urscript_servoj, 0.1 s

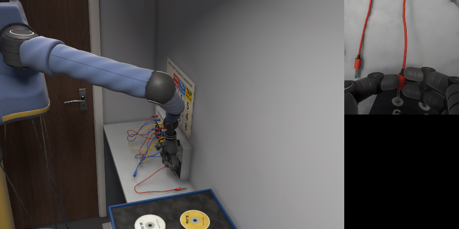R joints 84 48 -119 99 -56 -12 53, 703 -357 72, 4 -1 -100, 7 100 -1, 5, tips 0 -15 158, 15 13 160, -15 12 160. Torso joints 945. Base. Camera -64 -1661 1144, 45 77 -45, 88 -48 6
servoj([1.4587, 0.8404, -2.0802, 1.7283, -0.9745, -0.2074, 0.9209])
rq_move(246)
set_thumb([0.000, -0.015, 0.158])
set_index([0.015, 0.013, 0.160])
set_middle([-0.015, 0.012, 0.160])
set_torso([0.945])
set_base([0.000, 0.000, 0.0000])

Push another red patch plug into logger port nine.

servoj([1.4584, 0.8336, -2.0760, 1.7100, -0.9759, -0.1995, 0.9122])
rq_move(255)
set_thumb([0.000, -0.008, 0.154])
set_index([0.015, 0.006, 0.157])
set_middle([-0.015, 0.006, 0.156])
set_base([0.000, 0.000, 0.0003])
